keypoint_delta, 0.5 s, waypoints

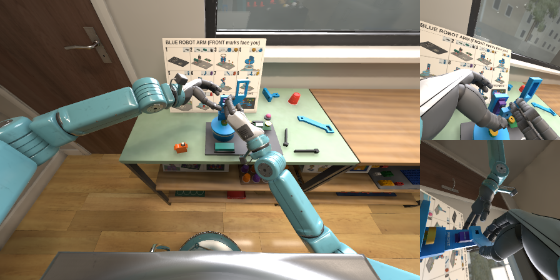R 79 298 370, -3 -2 100, -72 -69 -3, 20, tips 15 26 124, 24 61 126, 7 62 125. L 26 304 401, 87 50 -1, -1 -1 -100, 74, tips 15 -3 124, 24 -91 126, 7 -92 125. Base. Camera 1275, 0 80 59, 100 0 0

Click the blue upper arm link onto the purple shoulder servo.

R500501495490489500511510501t502520494i498489497m499491496 L500500500500500496500500505t500500500i500500500m500500500 B500500500
